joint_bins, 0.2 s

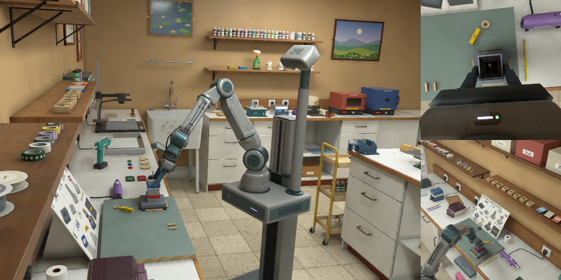R joints 53 26 54 119 -66 31 -111, 571 -102 134, 44 -19 -88, -37 -93 1, 57. Torso joints 516. Camera 1354 1406 737, -57 -79 -23, -82 57 4

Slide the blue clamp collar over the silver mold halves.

123 130 123 129 121 126 135 109 128
